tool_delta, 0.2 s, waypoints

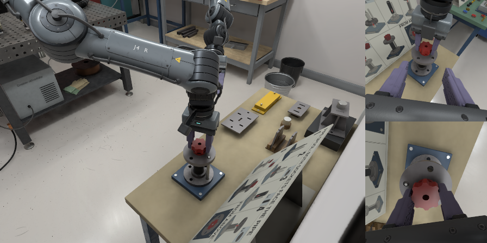R 44 532 522, 0 100 1, -94 0 34, 45. L 74 435 668, -18 53 -83, -98 0 21, 62. Base. Camera 689, -1 64 77, 100 1 0

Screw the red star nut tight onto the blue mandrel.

R503502502500502610490 L500500501500499500500 B500500500
